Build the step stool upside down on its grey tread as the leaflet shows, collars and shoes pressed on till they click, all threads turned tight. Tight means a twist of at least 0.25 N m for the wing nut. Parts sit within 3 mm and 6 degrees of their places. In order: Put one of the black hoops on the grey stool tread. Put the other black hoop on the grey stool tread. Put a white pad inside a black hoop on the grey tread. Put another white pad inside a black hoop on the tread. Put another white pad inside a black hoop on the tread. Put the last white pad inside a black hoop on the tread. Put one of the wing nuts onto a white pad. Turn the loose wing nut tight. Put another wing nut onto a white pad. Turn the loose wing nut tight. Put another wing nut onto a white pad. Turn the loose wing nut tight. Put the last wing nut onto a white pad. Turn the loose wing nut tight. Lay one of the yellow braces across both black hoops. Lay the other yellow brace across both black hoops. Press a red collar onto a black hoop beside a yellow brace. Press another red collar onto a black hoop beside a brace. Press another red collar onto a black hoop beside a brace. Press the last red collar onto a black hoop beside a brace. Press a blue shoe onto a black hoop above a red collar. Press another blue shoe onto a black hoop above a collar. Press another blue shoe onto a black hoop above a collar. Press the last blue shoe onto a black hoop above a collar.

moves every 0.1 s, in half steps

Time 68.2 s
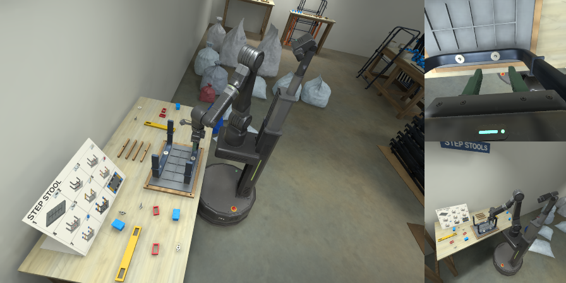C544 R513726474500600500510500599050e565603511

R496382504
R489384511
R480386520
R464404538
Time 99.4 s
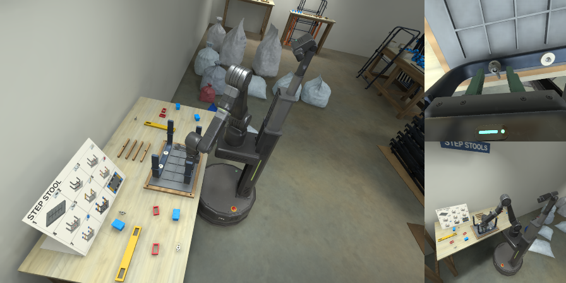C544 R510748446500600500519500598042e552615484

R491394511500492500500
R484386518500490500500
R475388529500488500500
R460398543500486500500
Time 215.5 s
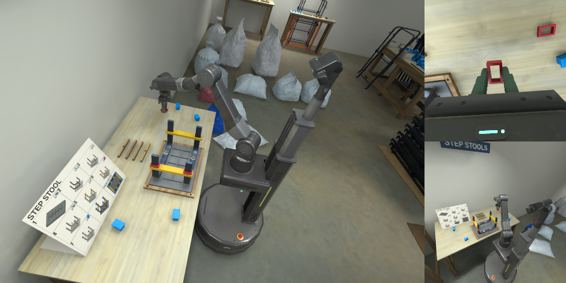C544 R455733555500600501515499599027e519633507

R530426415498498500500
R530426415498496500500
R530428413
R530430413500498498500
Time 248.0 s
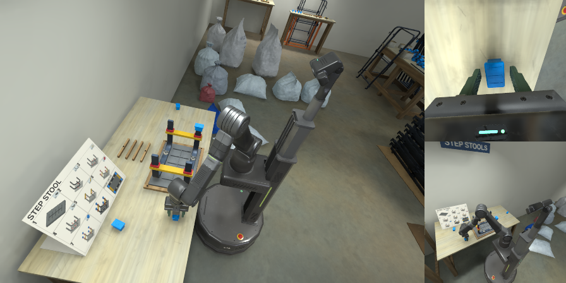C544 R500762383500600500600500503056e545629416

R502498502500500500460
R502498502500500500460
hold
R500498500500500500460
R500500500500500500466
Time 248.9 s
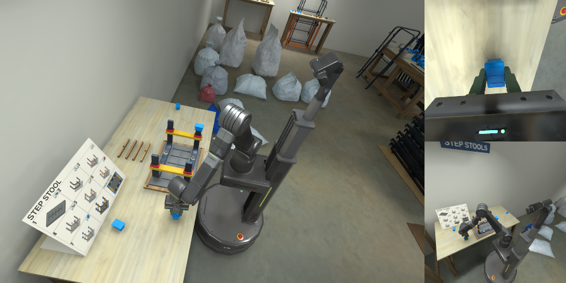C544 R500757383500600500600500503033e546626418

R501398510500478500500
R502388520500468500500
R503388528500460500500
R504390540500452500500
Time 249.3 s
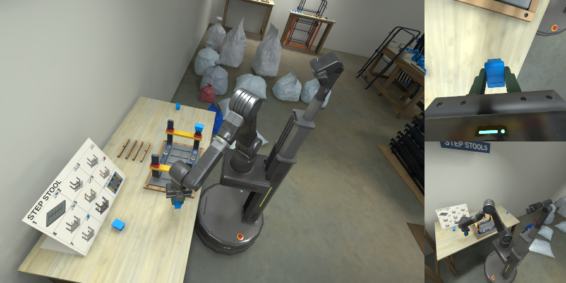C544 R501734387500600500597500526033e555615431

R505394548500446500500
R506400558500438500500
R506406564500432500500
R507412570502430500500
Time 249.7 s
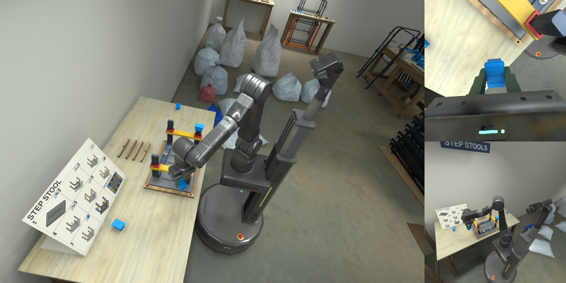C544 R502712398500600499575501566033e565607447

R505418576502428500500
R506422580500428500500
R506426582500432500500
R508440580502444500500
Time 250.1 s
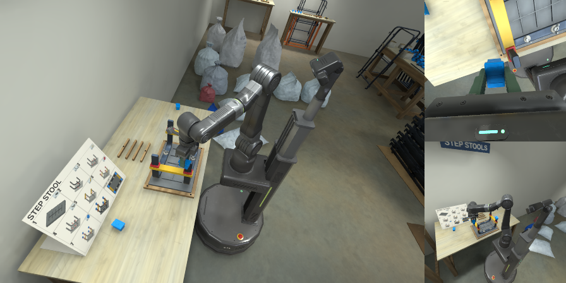C544 R503695415500600499531501595033e575602462

R507460570502458500500
R502490546502476500500
R500514520502490500500
R499516506500496500500
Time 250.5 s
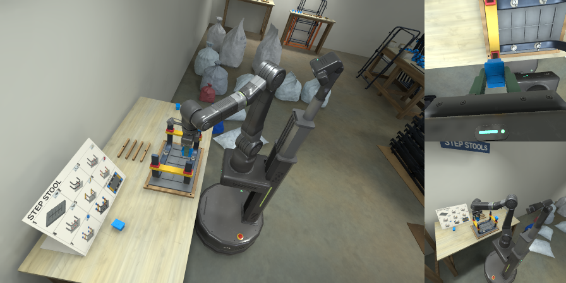C544 R504692425500600500511500599033e580601467

hold
R502500502
R502500500
hold
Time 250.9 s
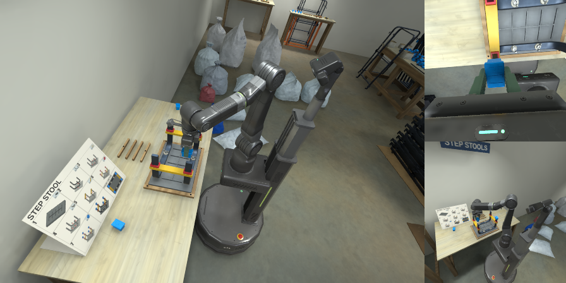C544 R504693426500600500510500600033e580601467

hold
hold
R500500500
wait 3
R512516501
R524534498500502500500
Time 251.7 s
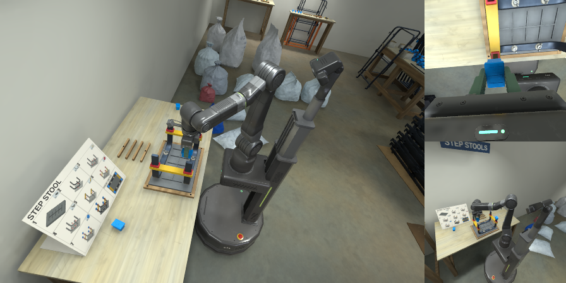C544 R504693425500600500510500599033e580601467

R522540498
R512538501
R506532501
R502528500
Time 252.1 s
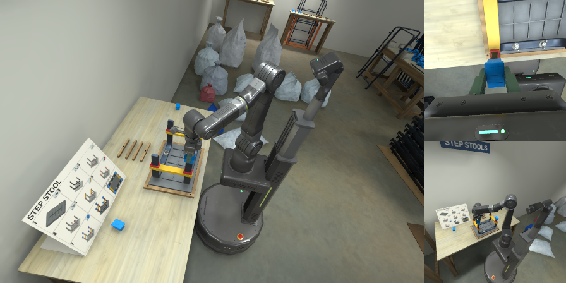C544 R508702425500600500511500599033e579602466

R500524500
R500522502
R500522502
R500520502
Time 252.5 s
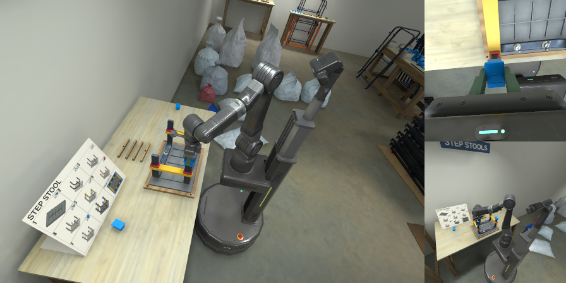C544 R508708425500600500511500599033e577602464

R500520500
R500520500
R500524500
R500530502
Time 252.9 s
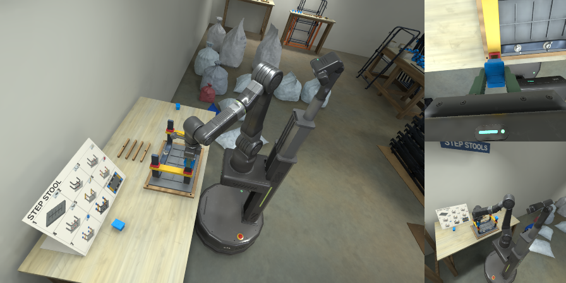C544 R508710425499600500511500599033e576602463

hold
hold
R500514502
R500500502
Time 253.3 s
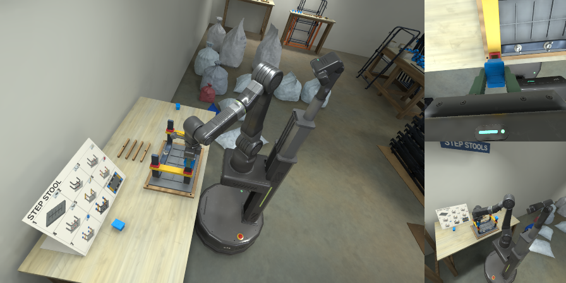C544 R508710425499600500511500599033e576602463

R500496502
hold
hold
R500496502500500498523
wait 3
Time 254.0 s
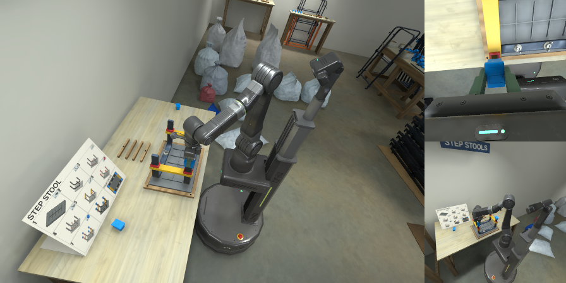C544 R508710425499600500511500599033e576602464

hold
hold
R500488500
R500468500
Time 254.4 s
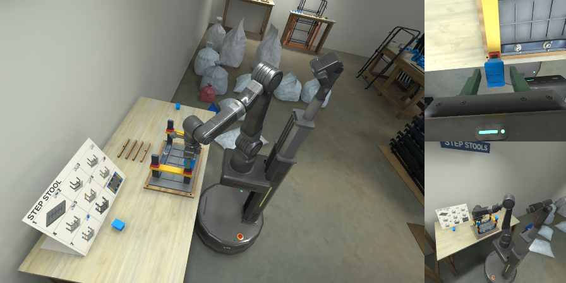C544 R507709425500600500511500599056e576602464

R489450491
R469444473500502500500
R447464455500504500500
R430502440500506500500
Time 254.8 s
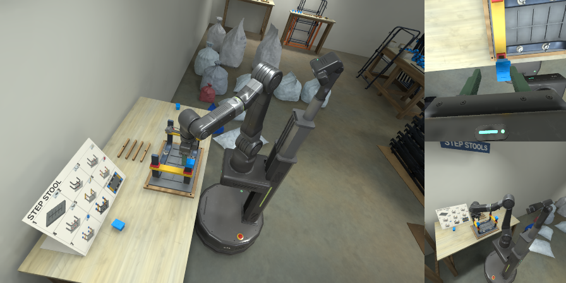C544 R501698419500600500512500599056e574602462

R421532433500508500500
R419546431500508500500
R423550435500508500500
R426554437500508502500
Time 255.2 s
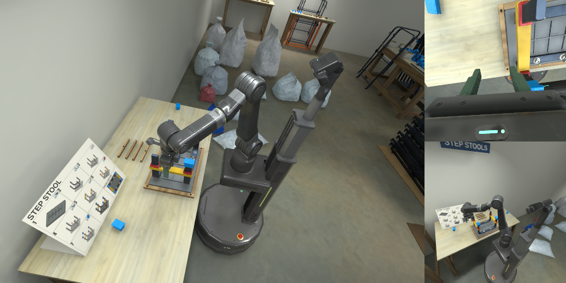C544 R484707404501600500518499598056e556609446

R428556439498508502500
R428558439498510500500
R428558439498510500500
R428560439498508502500
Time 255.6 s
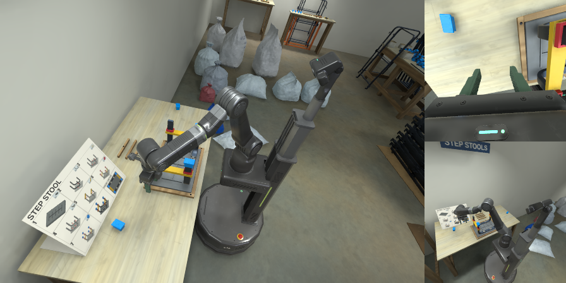C544 R470718392501600500524499597056e540622432

R430558438500508502500
R430558438500508502500
R430558438498508502500
R430558440498508502500
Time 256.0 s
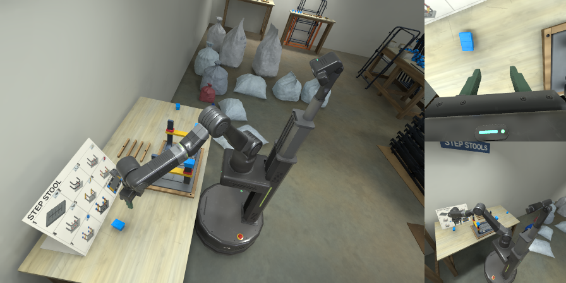C544 R452733377500600501531499595056e526639420

R434552444
R443546451498504500500
R458534462
R471522475
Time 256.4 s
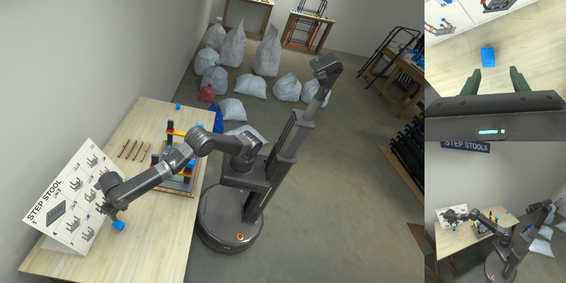C544 R440743367501600500534500594056e516659411

R485510485500502502500
R496504496
hold
hold
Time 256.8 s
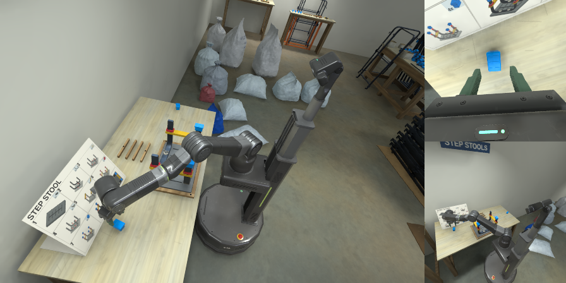C544 R437745364500600500535499594056e514663410

hold
hold
hold
R502496502
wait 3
R502522502
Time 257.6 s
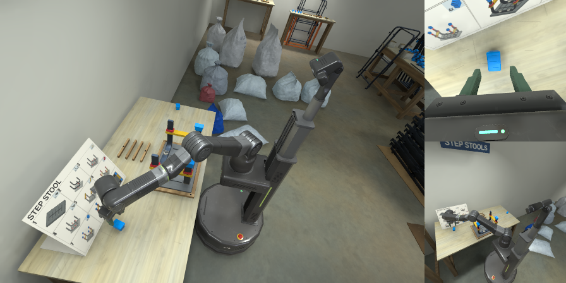C544 R437745364500600500535500594056e514663410

R502546500
R502560498500502500500
R502558498
R502550500
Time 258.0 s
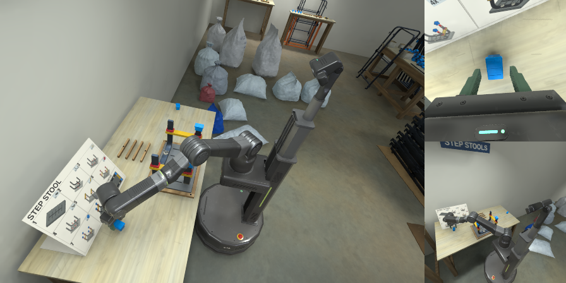C544 R437757363500600500536499593056e513669408

R502536502
R502518502
hold
hold
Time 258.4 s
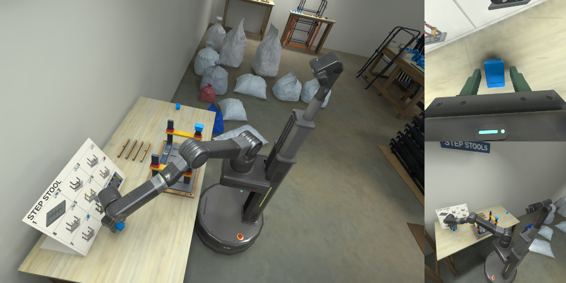C544 R437762363500600500536500593056e512671407

R502498502500502500460
R502498502500502500460
R502498502500500500460
hold
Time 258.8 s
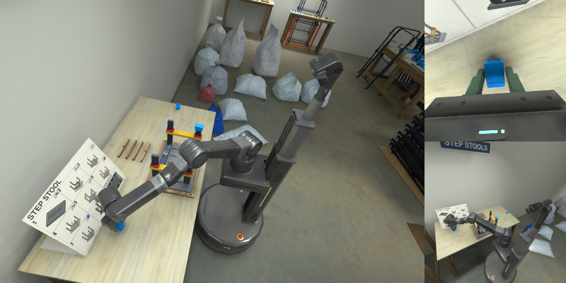C544 R437762363500600500536500593033e512671407

R502496502498500500460
hold
R502494502
R502476502
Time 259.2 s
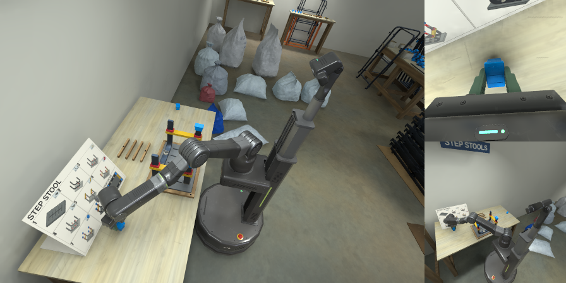C544 R437762363500600500536500593033e512671408

R503452506
R510426525500498500500
R519410548500496500500
R524404564500494500500
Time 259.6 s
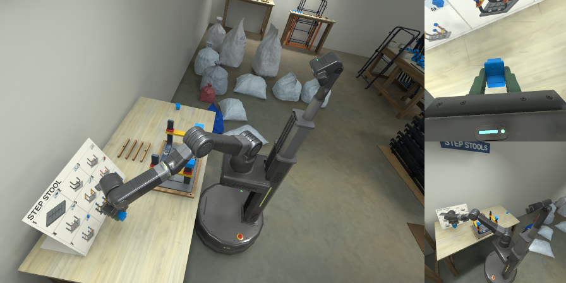C544 R439745370500600499534501594033e515659412

R527410572502492500500
R529414576502490500500
R530414578500490500500
R530416580500490500500
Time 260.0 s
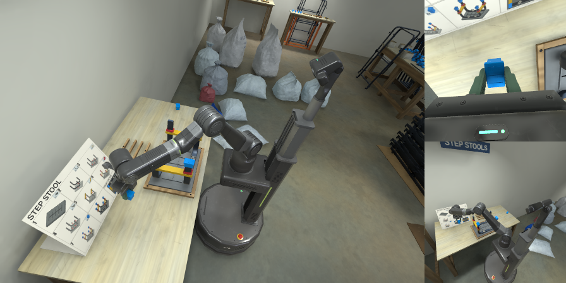C544 R445727387500600499528501596033e523639424

R532418579500488500500
R532418579502488500500
R532420581502490498500
R530422582500490498500
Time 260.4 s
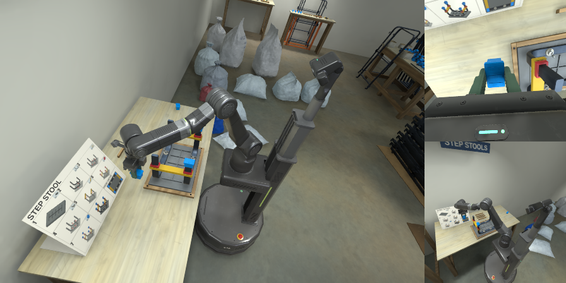C544 R452710404500600500519500598033e532624437

R530422584500490500500
R532422585502490500500
R534428583502490500500
R530442578500492500500
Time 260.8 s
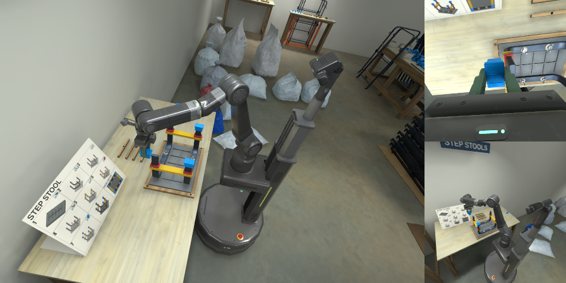C544 R458694422500600500512500599033e543614449

R526458566
R518486544500498500500
R510508523
R505512508
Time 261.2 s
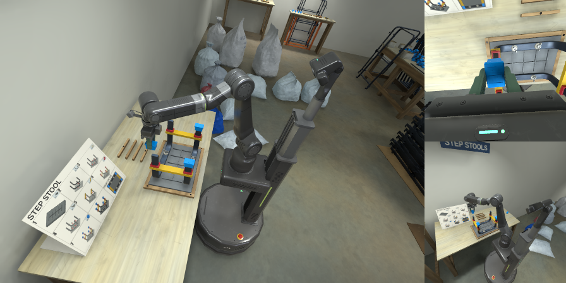C544 R461692430500600500510500599033e548611454

hold
hold
R502498502500498500500
hold
R500498502500500500500
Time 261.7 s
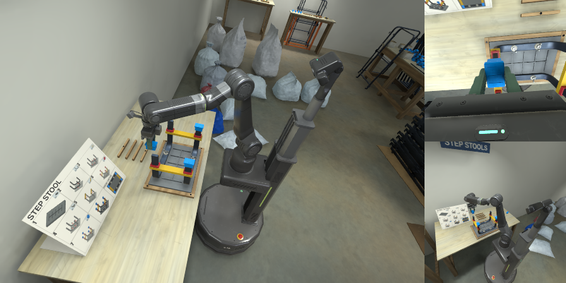C544 R461692430500600500509500600033e548611454

R502500502
R512514501500502500500
R522528498
R522534498500502500500
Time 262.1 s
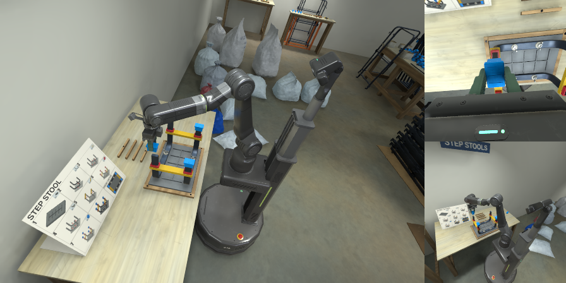C544 R463696430500600500511500599033e549610454

R516536500
R508532501
R504528502
R502522502
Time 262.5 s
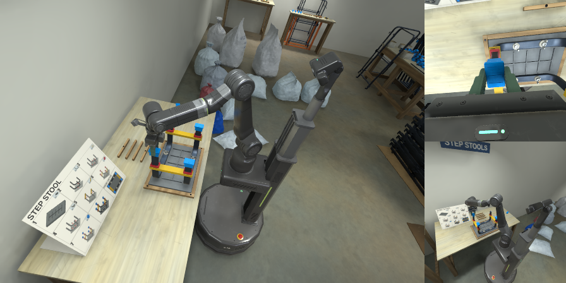C544 R465703429500600500511500599033e548611454

R502520502
R502518502
R502520502
R502518502
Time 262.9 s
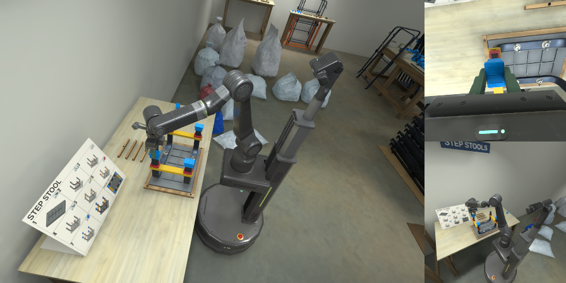C544 R465707429500600500511500599033e547611453

R502518502
R502516500
R502520500
R502526502
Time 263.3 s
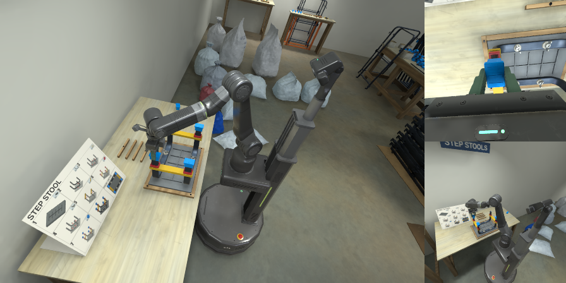C544 R465710429500600501511499599033e546612452

R502534502
hold
hold
R502514502
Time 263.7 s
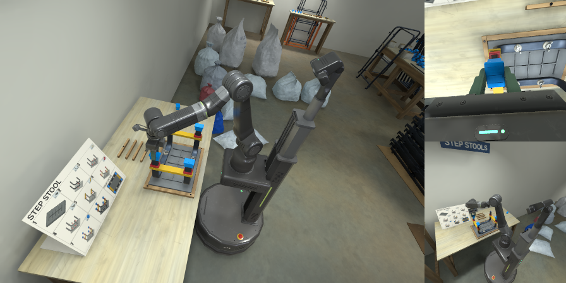C544 R465710429499600500511500599033e546612452

R502498502
R502494502
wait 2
R502494502500500498523
hold
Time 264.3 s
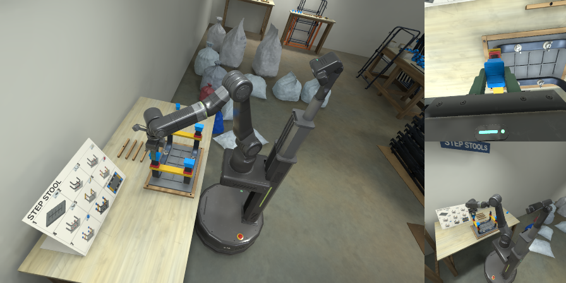C544 R465710429499600500511500599033e546612453

hold
hold
hold
hold
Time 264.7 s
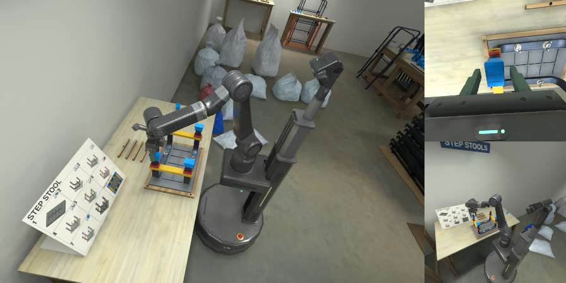C544 R465709430500600500511500599056e546612453

R502488500
R502464500
R502444518500502500500
R503432550500506500500
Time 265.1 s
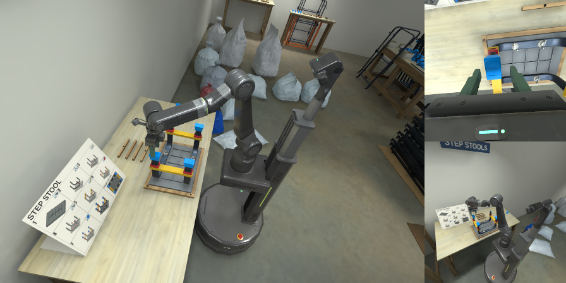C544 R465701432500600500512500599056e548610454

R504440580500510500500
R506462604500514500500
R505484616500516500500
R505498618500518500500
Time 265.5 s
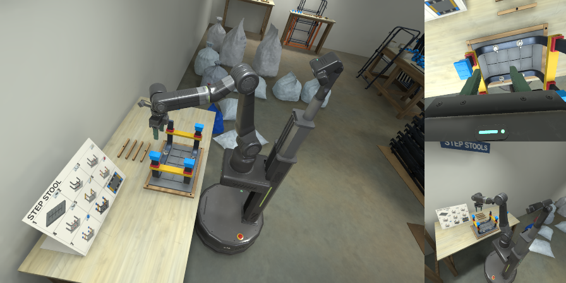C544 R466694455500600499523500597056e553607463

R503502618500520500500
R503506618502522500500
R503508618502524500500
R505512616502524500500
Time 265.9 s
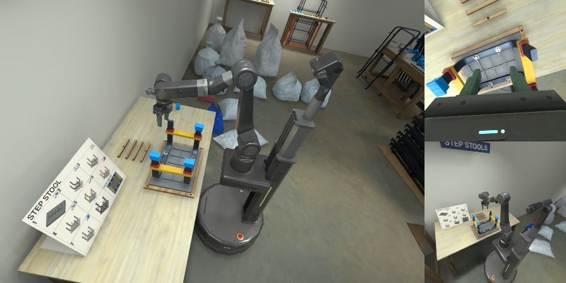C544 R466695477500600499537500593056e553607470

R505514616502524500500
R505514616500526500500
R505516616500526502500
R505516616502526502500
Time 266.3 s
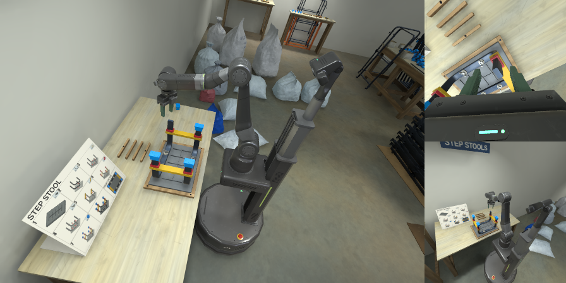C544 R467699502500600499554501584056e550608478

R505516616502528500500
R503516616502528500500
R503516616502528500500
R505516616502528500500
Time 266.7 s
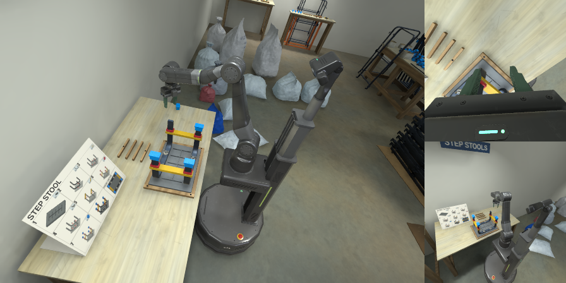C544 R468703531500600500572500569056e544611488

R505518614500526500500
R505518614500526500500
R505520614502526500500
R505522614502526502500
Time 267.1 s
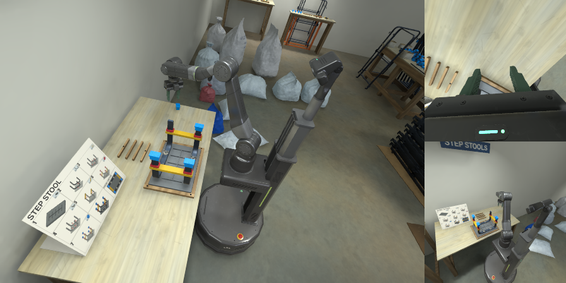C544 R468707557500600499585500553056e537617500

R505524612502524502500
R504528610502524500500
R504534610500522500500
R504538608500520500500
